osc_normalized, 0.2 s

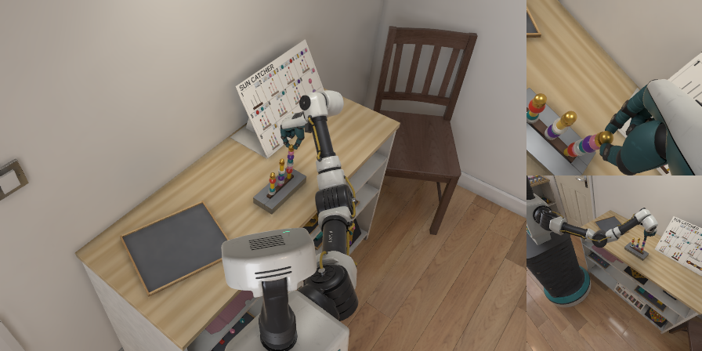R 527 -608 993, 0 1 -100, 95 32 0, 4, tips 14 32 125, 17 57 126, 7 45 71, -10 40 64, -21 40 56. Base. Camera -227 303 2063, 48 -50 -72, -72 -70 0

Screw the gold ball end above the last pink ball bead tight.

[0.000, 0.000, 0.000, 0.000, 0.000, 0.000, 0.99, -0.014, -0.079, 0.020, -0.022, 0.081, 0.018, 0.000, 0.000, 0.000, 0.000, 0.000, 0.000, 0.000, 0.000, 0.000, 0.000, 0.000, 0.000]
